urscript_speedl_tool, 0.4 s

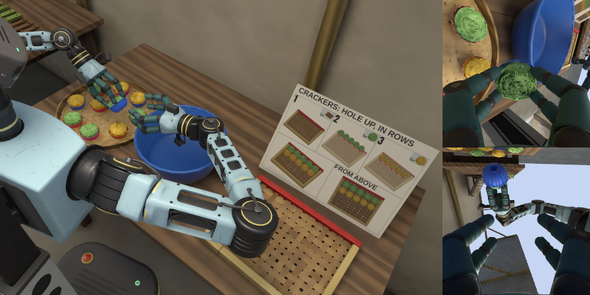R -180 676 722, -88 9 46, -46 0 -89, 56, tips 19 -36 131, 19 35 131, -19 35 131, -19 -36 131. L -295 747 840, 61 71 -35, 58 -70 -42, 38, tips 19 27 131, 19 -27 131, -19 -27 131, -19 27 131. Base. Camera 908, 5 75 66, 100 -6 0

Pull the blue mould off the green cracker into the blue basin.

speedl(in_tool([-0.005, 0.001, 0.012, 0.00, 0.00, 0.00]), a=5) # right
rq_move(125) # right
set_thumb([0.000, 0.000, 0.000]) # right
set_index([0.000, 0.000, 0.000]) # right
set_middle([0.000, 0.000, 0.000]) # right
set_ring([0.000, 0.000, 0.000]) # right
speedl(in_tool([-0.046, 0.102, 0.004, -0.71, 0.07, -0.07]), a=5) # left
rq_move(201) # left
set_thumb([0.000, 0.000, 0.000]) # left
set_index([0.000, 0.000, 0.000]) # left
set_middle([0.000, 0.000, 0.000]) # left
set_ring([0.000, 0.000, 0.000]) # left
set_base([0.000, 0.000, 0.000])
